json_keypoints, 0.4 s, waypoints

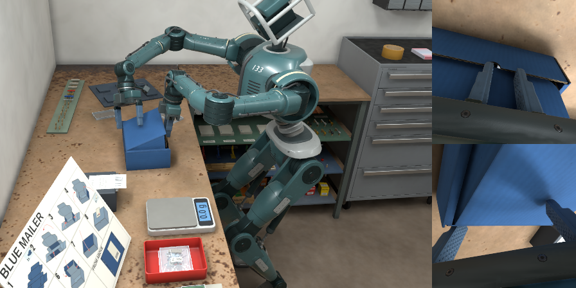R 567 -57 95, 1 53 -85, -56 71 43, 110. L 441 23 95, 17 0 -99, 4 100 1, 30. Base. Camera 749 1499 913, -28 -82 -50, -96 29 6
{"right": {"points": [565.5, -119.7, 196.6, 602.7, -102.6, 66.4, 530.5, -10.4, 122.7]}, "left": {"points": [420.5, 23.7, 213.1, 441.7, 48.4, 94.9, 439.5, -1.5, 94.6]}, "base": [0.0, 0.0, 0.000]}

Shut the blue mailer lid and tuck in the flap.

{"right": {"points": [565.9, -94.5, 197.8, 602.6, -110.7, 67.4, 530.4, -7.3, 99.0]}, "left": {"points": [384.4, 25.7, 219.8, 405.9, 50.1, 101.6, 403.9, 0.2, 101.5]}, "base": [-0.1, 0.0, 0.000]}
